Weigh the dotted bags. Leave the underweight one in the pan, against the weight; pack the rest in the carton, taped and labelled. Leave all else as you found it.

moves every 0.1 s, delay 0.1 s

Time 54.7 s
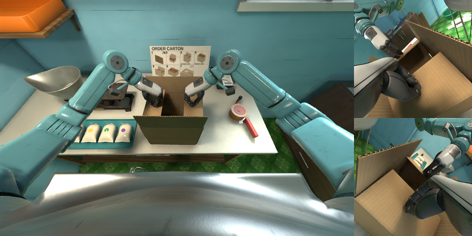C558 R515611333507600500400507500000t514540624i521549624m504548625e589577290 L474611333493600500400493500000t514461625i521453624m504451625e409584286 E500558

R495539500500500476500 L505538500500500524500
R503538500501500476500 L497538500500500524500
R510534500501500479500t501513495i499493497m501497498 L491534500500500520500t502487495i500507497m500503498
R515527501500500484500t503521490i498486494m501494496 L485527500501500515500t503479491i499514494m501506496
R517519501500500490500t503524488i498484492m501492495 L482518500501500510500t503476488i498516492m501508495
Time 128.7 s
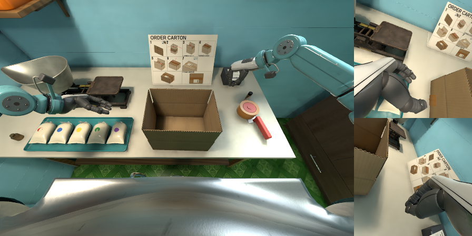C558 R564601358500600500423500563000t515542624i522550625m504549624e614555280 L428599319583556497533447422055t515488624i521418626m504418626e362539239 E500558

Rt501504499i499497499m500499500
R501501500t501501500i499499500m500501501
hold
hold
Rt500502499
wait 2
Ri500498499
R500497500 L500498500
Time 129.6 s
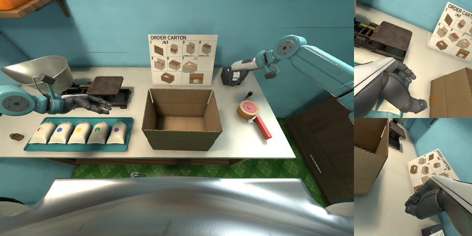C558 R565602358500600500423500563000t514541624i521550626m504549625e614555280 L427599319583556497533447422055t515488624i521418626m504418626e362539239 E500558

R500490500e494506499 L500491500e500492499
R500483500e489509498 L500483500e500485498
R500482499e487506498 L500482499e500483499
R500488499t501503499i500501500e487506499 L500487499e500488499
Re489510500 Le500495500
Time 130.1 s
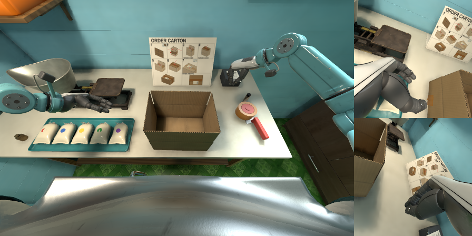C558 R565601360500600500423500563000t514540624i521548625m504549625e610563281 L428598321583556497533447422055t515488624i521418626m504418626e362540240 E500558

L500500501
hold
hold
R500499500
B500501499
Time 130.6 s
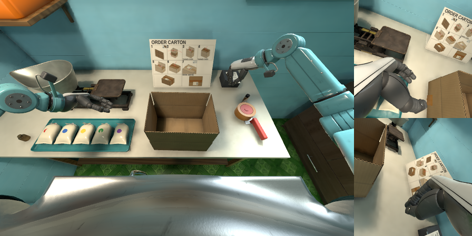C558 R565602360500600500423500563000t514539624i521548625m504549625e608567281 L428599321583556497533447422055t515488624i521418626m504418626e363540241 E500558

B499506492
B496517478
B494529463
B492539451
Ri501502500 B491546441
